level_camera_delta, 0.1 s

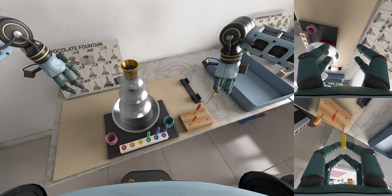R 316 376 314, 25 95 -21, 65 0 76, 6, tips 18 -10 131, 19 12 131, -19 6 130, -19 -4 130. L -299 360 343, 23 97 12, -46 0 89, 65, tips 18 40 131, 19 -41 131, -19 -40 131, -19 40 131. Base. Head -3 54. Camera 639, 0 81 59, 100 0 0

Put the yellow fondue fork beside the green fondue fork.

R471455488499525500494t500513494i500479490m500483491r500517490 L500500500500500500499t500500500i500500500m500500500r500500500 B500500500 E499500
